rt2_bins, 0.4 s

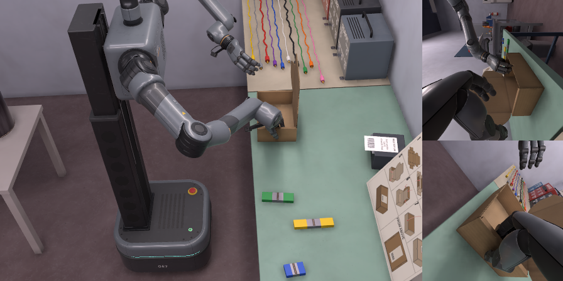R 539 -101 839, 27 1 -96, -1 100 1, 3, tips 17 36 123, 24 56 124, 6 56 124, -13 55 121. L 464 196 944, 81 -17 -56, 1 96 -28, 61, tips 17 -8 123, 27 -85 125, 6 -85 125, -16 -86 121. Base. Camera 410 -1507 2181, -6 72 -69, 100 2 -7

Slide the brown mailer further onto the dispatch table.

0 163 128 128 127 129 130 255 126 115 137 129 136 132 128 132 130 128 130 129 128 128 128 128 128 128 95 128 128 128 128 128 128 128 128 128 128 128 128 128 128 128
